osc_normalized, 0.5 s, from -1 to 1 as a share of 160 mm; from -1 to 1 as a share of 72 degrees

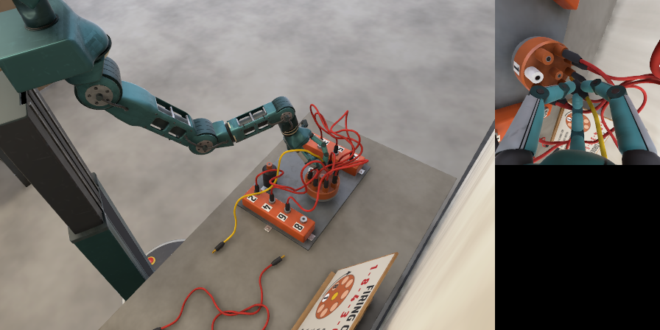R 641 -154 177, 43 -64 -64, 12 -66 74, 12, tips 0 -13 152, 13 8 151, -13 7 151. Base. Camera 149 -841 1180, 20 61 -77, 91 -40 -8

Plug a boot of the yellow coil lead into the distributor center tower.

[0.001, -0.024, 0.005, 0.028, 0.144, 0.102, 1.00, 0.000, 0.000, 0.000, 0.000, 0.000, 0.000, 0.000, 0.000, 0.000, 0.000, 0.000, 0.000]
